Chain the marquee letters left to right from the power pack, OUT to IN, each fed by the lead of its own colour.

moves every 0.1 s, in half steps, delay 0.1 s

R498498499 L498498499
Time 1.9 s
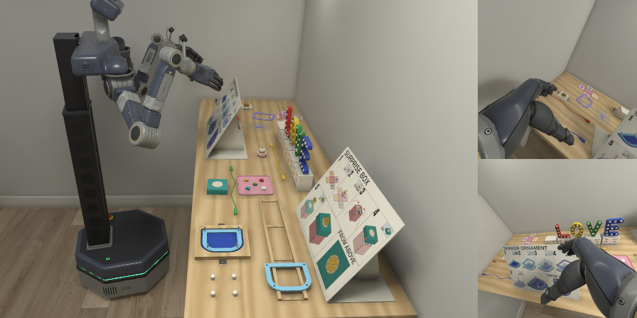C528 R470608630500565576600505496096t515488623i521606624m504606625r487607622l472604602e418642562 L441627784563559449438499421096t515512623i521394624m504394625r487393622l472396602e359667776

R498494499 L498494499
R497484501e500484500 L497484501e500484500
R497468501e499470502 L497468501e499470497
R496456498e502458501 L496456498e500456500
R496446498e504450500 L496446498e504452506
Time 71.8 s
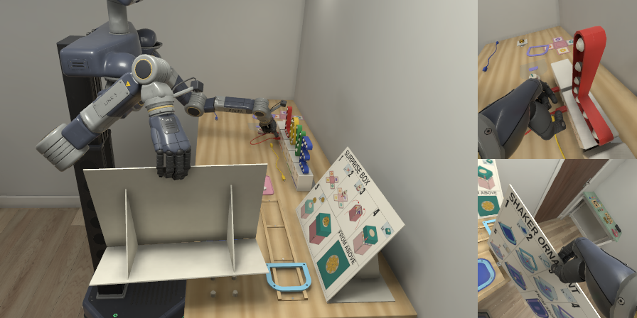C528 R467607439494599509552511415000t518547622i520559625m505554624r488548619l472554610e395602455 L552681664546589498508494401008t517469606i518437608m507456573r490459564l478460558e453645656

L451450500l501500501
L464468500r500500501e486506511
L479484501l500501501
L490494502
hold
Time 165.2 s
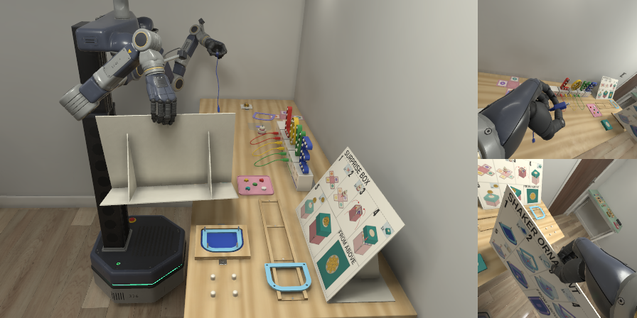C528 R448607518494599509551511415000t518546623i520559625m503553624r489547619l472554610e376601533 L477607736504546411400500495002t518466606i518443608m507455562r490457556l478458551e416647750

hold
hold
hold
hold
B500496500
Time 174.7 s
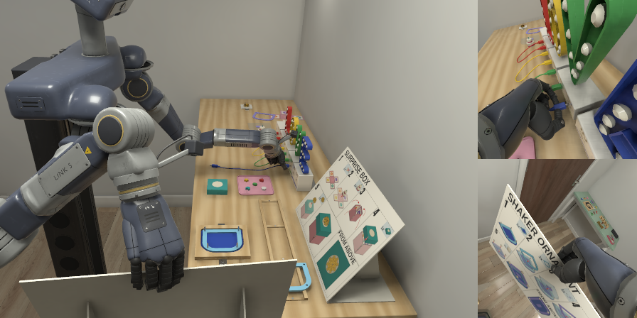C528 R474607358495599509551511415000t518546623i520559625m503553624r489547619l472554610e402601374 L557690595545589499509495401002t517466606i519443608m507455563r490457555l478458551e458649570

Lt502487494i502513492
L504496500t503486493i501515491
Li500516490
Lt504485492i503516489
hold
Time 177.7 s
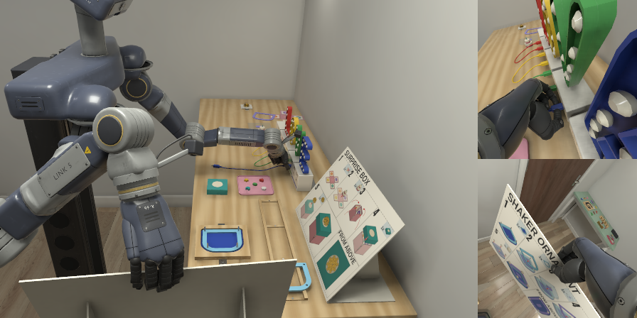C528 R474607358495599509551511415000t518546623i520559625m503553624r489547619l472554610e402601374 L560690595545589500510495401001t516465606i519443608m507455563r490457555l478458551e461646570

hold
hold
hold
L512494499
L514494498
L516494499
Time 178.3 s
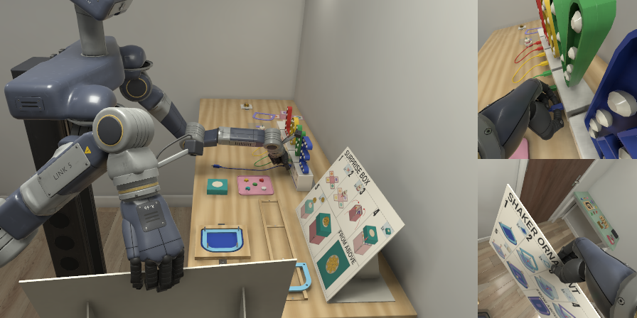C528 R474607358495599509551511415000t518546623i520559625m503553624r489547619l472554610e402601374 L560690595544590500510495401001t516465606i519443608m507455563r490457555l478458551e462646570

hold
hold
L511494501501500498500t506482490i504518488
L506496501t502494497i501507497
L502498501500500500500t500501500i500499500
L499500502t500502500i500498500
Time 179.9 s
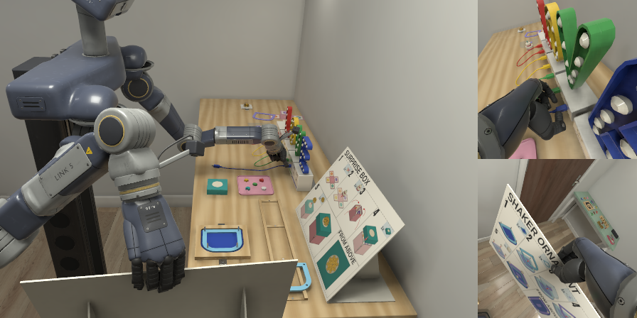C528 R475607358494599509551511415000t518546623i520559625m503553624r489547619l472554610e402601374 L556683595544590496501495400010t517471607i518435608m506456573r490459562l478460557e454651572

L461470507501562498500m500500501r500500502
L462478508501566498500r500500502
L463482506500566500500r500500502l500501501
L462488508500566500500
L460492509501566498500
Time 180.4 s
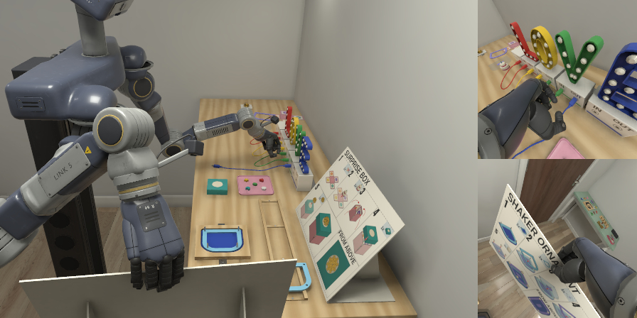C528 R474607358494599509551511415000t518546623i520559625m503553624r489547619l472554610e402601374 L545676595535590473446495416010t517471607i518435608m506457574r490460566l478461559e438656576

L457494510501566498500
L458494508501566498500e480490535
L458496508500566500500
L458498508500566500500
L459500506498568499500
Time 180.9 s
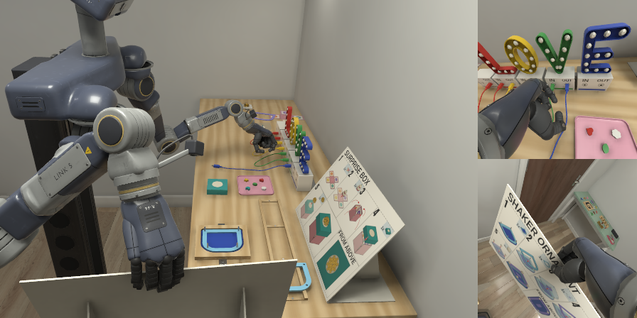C528 R474607359494599509551511415000t518546623i520559625m503553624r489547619l472554610e402601374 L533674597514590458407497463010t517471607i518435608m506457574r490460566l478461559e433654584

L457500505498568499500
L457500505501566498500
L459500506501566498500
L459502506498566499500
L457504505498566499500
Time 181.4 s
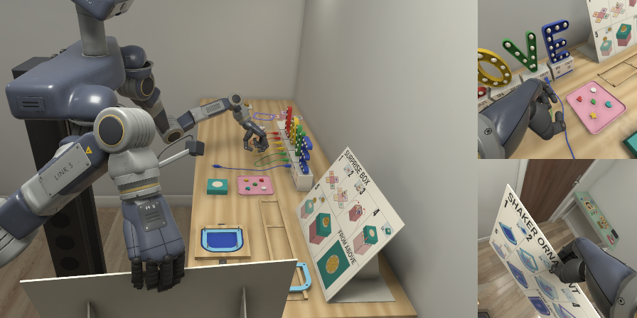C528 R474607359494599509551511415000t518546623i520559625m503553624r489547619l472554610e402601374 L521675598487590458403498525010t517471607i518435608m506457574r490460566l478461559e438646595

L458508503500566500500
L460510504500566500500
L460512504500566500500
L459512502500566500500
L461516503500566500500
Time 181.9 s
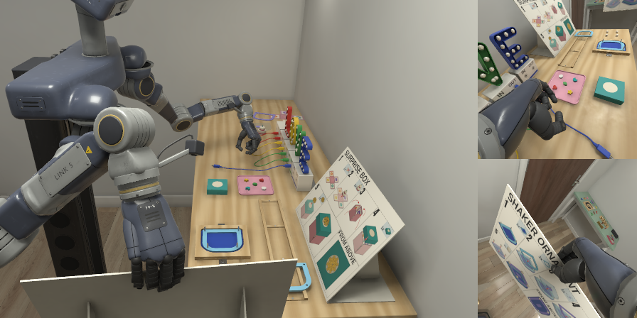C528 R474607359494599509551511415000t518546623i520559625m503553624r489547619l472554610e402601374 L510678599465589472436499577010t517471607i518435608m506457574r490460566l478461559e448636600

L461518503500566500500
L461520503497564501500e533472501
L462522503497564501500e526470506
L465522503500562500500e520470510
L468520502500554500500e512474511
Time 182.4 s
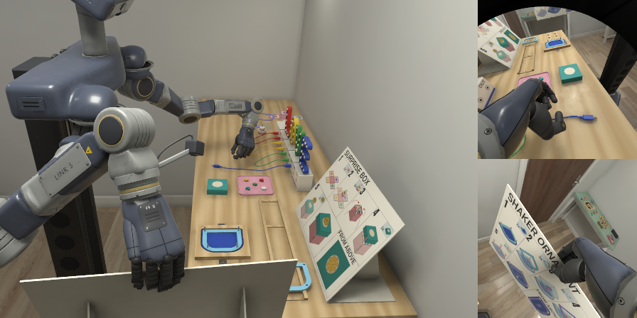C528 R474607359494599509551511415000t518546623i520559625m503553624r489547619l472554610e402602374 L499683601455589497493500600010t517471607i518435608m506457574r490460566l478461559e455628602

L474516503498538499500e505484507
L481514502498524499500e503494504
L488508501500512500500
hold
hold
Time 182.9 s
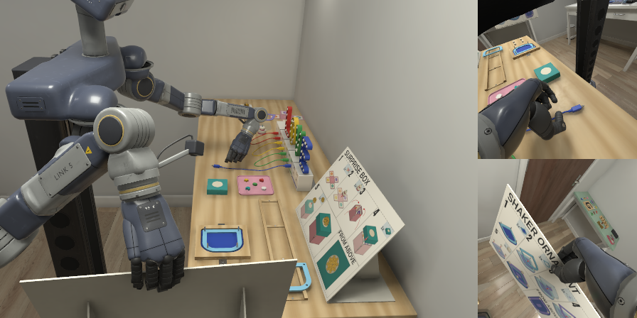C528 R474607359494599509551511415000t518546623i520559625m503553624r489547619l472554610e402602374 L494687602456589509520500598010t517471607i518435608m506457574r490460566l478461559e455626603

hold
hold
hold
hold
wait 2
L490504502
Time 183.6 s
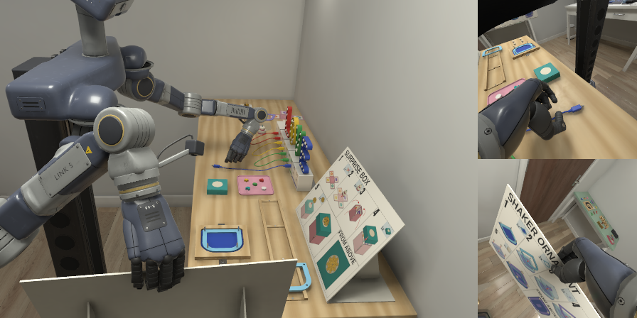C528 R474607359494599509551511415000t518546623i520559625m503553624r489547619l472554610e402602374 L494687602455589509519500598010t517471607i518435608m506457574r490460566l478461559e455626603

L481508502
L468518506
L460528509
L461538510
L470540507498502499500
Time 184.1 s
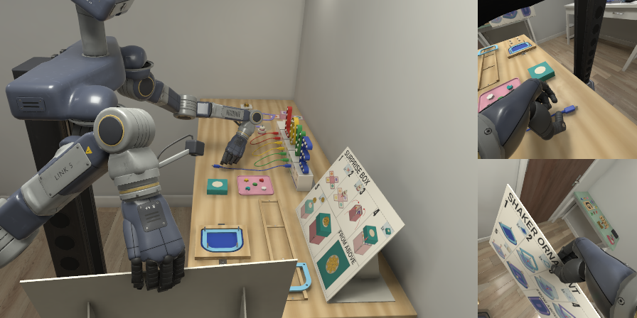C528 R474607359494599509551511415000t518546623i520559625m503553624r489547619l472554610e402602374 L487692603456589509519500598010t517471607i518435608m506457574r490460566l478461559e448631604

L480534503
L490522502
L495510502
L497504501
hold
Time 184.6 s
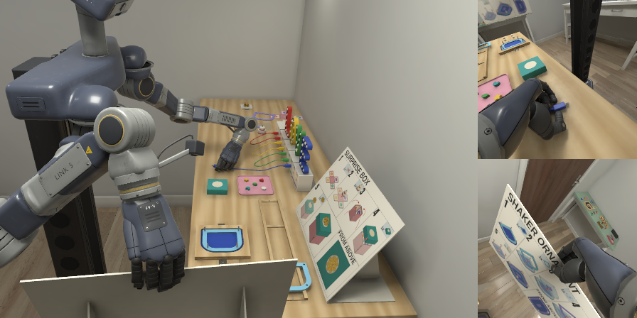C528 R474607359494599509551511415000t518546623i520559625m503553624r489547619l472554610e402601374 L484698604456589509520500598009t517470606i518435608m506457574r490460566l478461559e447633603

hold
Lt500495500i500505500
hold
L497504501i501505500
Li501505500
L499506502i501505500
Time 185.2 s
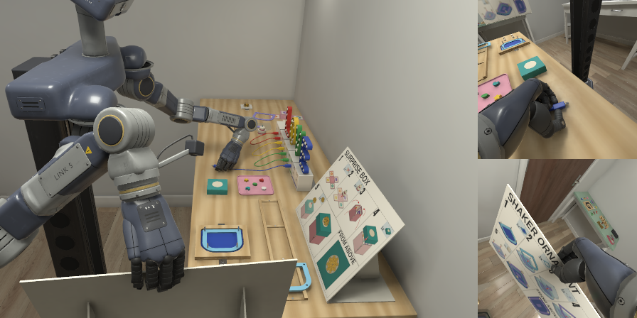C528 R474607358494599509551511415000t518546623i520559625m503553624r489547619l472554610e402602374 L484698604456589509520500598003t518466606i518440608m506457574r490460566l478461559e447633603

Lt500501499i500502499
Lt500494497i501507496m500500498r500500498l501500498
L499506502t501488494i502511493m500500497r500500497
Lt501486493i502513492m500500497r500500497l501499497
Lt501486493i502515492m500500497r500500497
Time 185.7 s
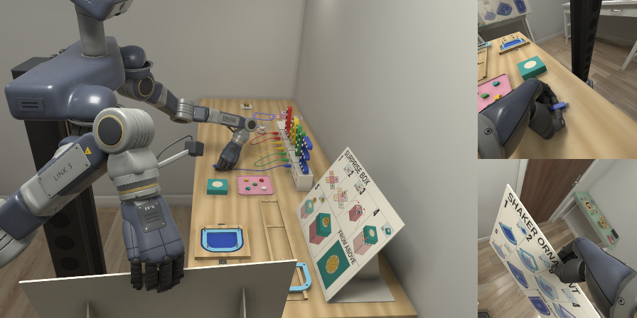C528 R474607358494599509551511415000t518546623i520559625m503553624r489547619l472554610e402602374 L484699604456589509520500598001t519465605i519442607m506456571r490460564l479461557e448633603

Lt500485493i501515492m500500497r500500497l501499498
L497502501t500486493m500500497r500500497l500500498
L503492499500498500500i501515491m500500497r500500497l500500498
L509480496500494500500
L519458494500480500500t502487493i502514491m500500497r500499497l500499498
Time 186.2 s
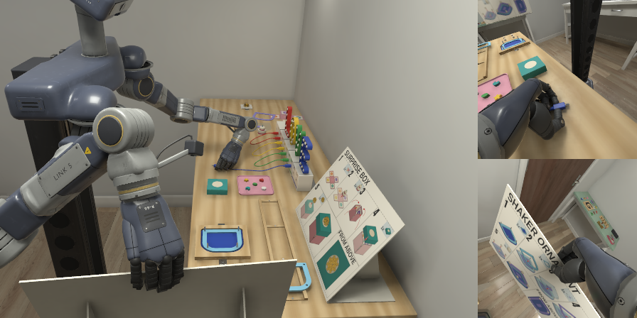C528 R474607359494599509551511415000t518546623i520559625m503553624r489547619l472554610e402602374 L485697603456589509519500598001t517465606i519443608m506456567r490460559l479460554e447632604

L524442492500462500500t502492496i502509494m500500497l500499498
L524440492502448501500t502494497i501507496l500499498e476494517
L524446492502440501500i500508496m500499498r500499499
L526450493500438500500l500499499
L529454492500438500500r499499499
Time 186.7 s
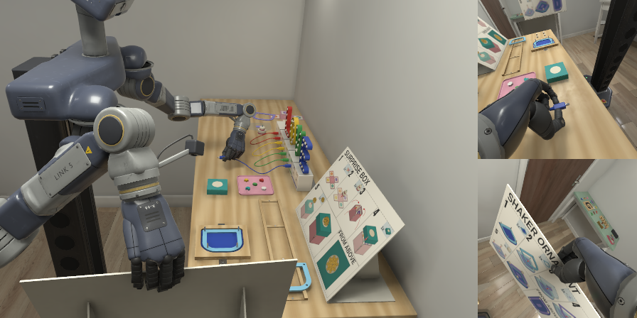C528 R474607359495599509551511415000t518546623i520559625m503553624r489547619l472554610e402601374 L492683600456589490476499597001t518466606i519443608m506456563r490458557l478459551e440633607

L532456489500436500500i501507496r499499499
L533458488500436500500e460520495
L535460489500438500500t500493496e462520494
L536462487500438500500t500493497r500499500e466524487
L537466485500436500500e469528482
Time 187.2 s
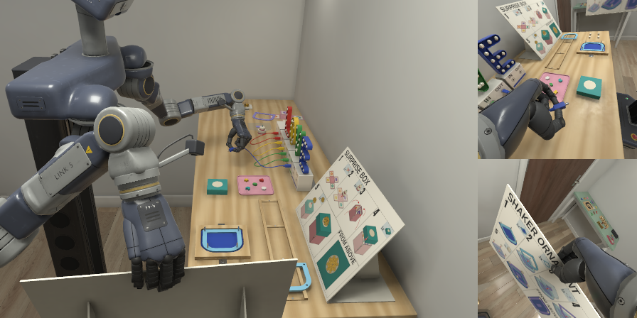C528 R474607359494599509551511415000t518546623i520559625m503553624r489547619l472554610e402601374 L502672596469589468426498567001t518466606i518443608m506455563r490457556l478458551e430639605

L539468484500436500500t501491495i502509494e472528479
L542470483499438502500t501489494i502510493
L542470483499438502500t501488493i502512492
L543474481500436500500t501486493i503513492
L545478482500436500500t502485492i501515490
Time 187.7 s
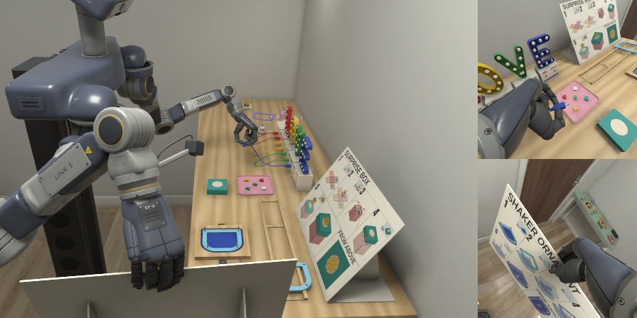C528 R474607359494599509551511415000t518546623i520559625m503553624r489547619l472554610e402601374 L515663591491589456401497514001t518465606i524443608m506455563r490457556l478458551e424646599

L546482481500438500500
L547486479500438500500t503484491e508514479
L548494480497438501500e516512481
L548502480497436501500
L548508480500436500500
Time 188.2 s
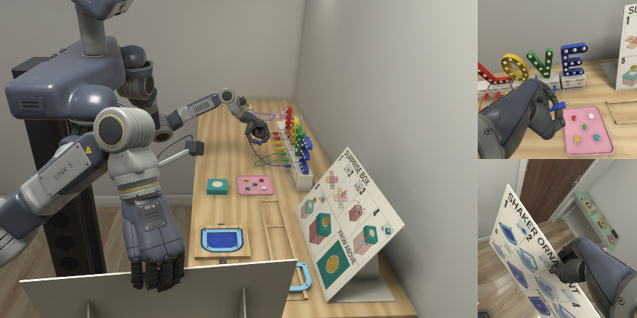C528 R474607359494599509551511415000t518546623i520559625m503553624r489547619l472554610e402601374 L530660586517589458410496456001t519465606i518443608m506455563r490457556l478458551e428650592

L547516479500436500500
L543526481499436502500
L538536483499436502500e549502473
L533542488500436500500e549498473
L527546491500436500500e553496471
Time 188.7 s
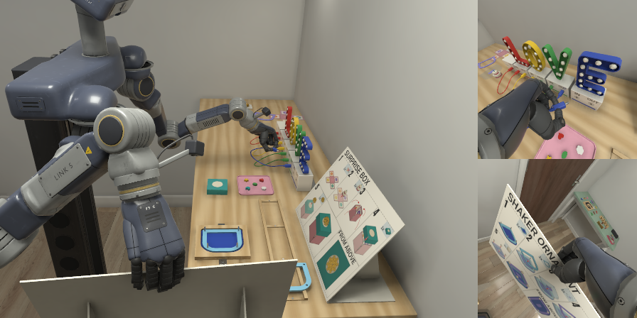C528 R474607358494599509551511415000t518546623i520559625m503553624r489547619l472554610e402601374 L543666580538589474451495413001t519465606i518443608m506455563r490457556l478458551e440652585

L521550493500438500500t501485492i503514491e554494469
L516556495500440500500t501484491i503515490e554490469
L513568497500450500500t501486492i503514491
L511572501498466499500t500490495i501510494
L506558501498482499500t500493497i501508496
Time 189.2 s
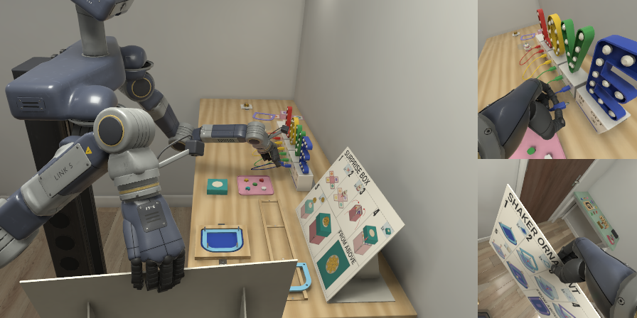C528 R474607358494599509551511415000t518546623i520559625m503553624r489547619l472554610e402601374 L549683579545589496501495400001t519465606i519443608m506455563r490457556l478458551e452650576

L504538502t500491496i502510495
L499518502i502509495
Lt501492496i502508495
hold
hold
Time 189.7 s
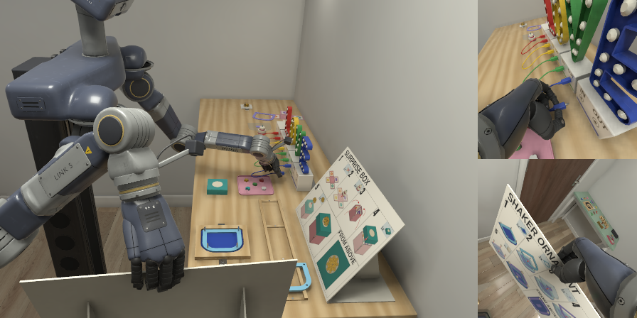C528 R474607358494599509551511415000t518546623i520559625m503553624r489547619l472554610e402602374 L550690579546589498506495400001t518466606i519443608m506455563r490457556l478458551e453651575

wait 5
L498498504
hold
L498500504
hold
hold
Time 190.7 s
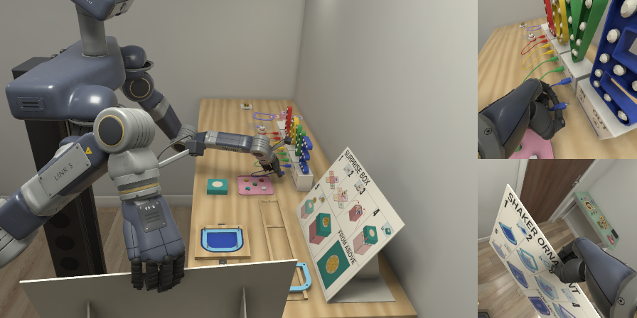C528 R474607358494599509551511415000t518546623i520559625m503553624r489547619l472554610e402601374 L550690580546589498506495400001t518466606i520443608m506455563r490457556l478458551e453651575

L510500503500496500500
L521500504500494500500
L523498503500494500500
L519500503500494500500
L516498504
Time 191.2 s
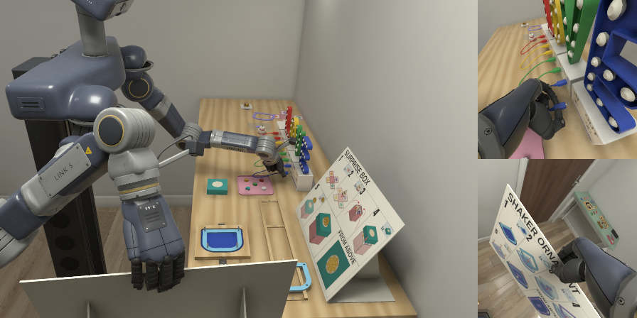C528 R474607358494599509551511415000t518546623i520559625m503553624r489547619l472554610e402601374 L555690580546589500511495401001t518466606i520443608m506455563r490457556l478458551e459647574

L512498504
L508498502
L506500501
L505498503
L504498502
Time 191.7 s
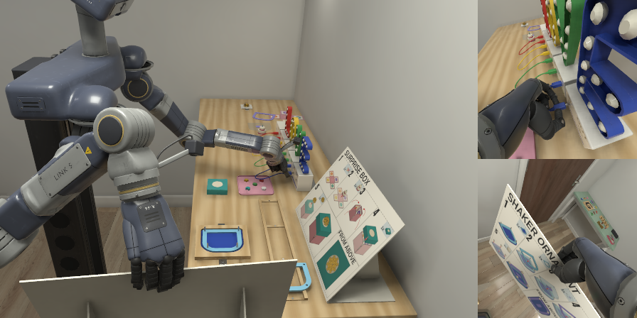C528 R474607358494599509551511415000t518546623i520559625m503553624r489547619l472554610e402602374 L558690580545589500511495401001t518466606i520443608m506455563r490457556l478458551e461646573

L504498502t501491496i501509495
L505496503t502490495i501510494
L506496501t502488494i501512493
Lt503486493i502513492
L504498502t503485492i502515490
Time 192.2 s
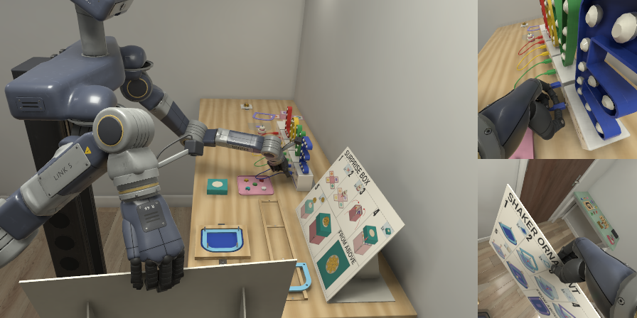C528 R474607359495599509551511415000t518546623i520559625m503553624r489547619l472554610e402601374 L558690580545589500511495401001t518465606i521443608m506455563r490457556l478458551e462645573

Lt503484491i501516489
hold
hold
hold
L504498502t504478487i504520485
